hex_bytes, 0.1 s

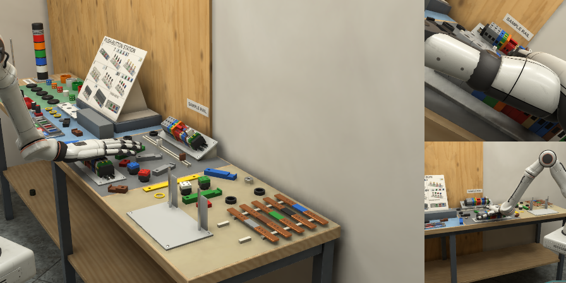R -365 786 1811, 38 89 26, 74 -46 48, 136, tips 173 1 45, 38 203 138, 6 218 145, -25 205 138, -56 173 122. Base. Camera 1532, 0 34 94, 100 0 0

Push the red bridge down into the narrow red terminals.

8038157D782780A7FD000800800800800800800800800800800800800800800800800800800
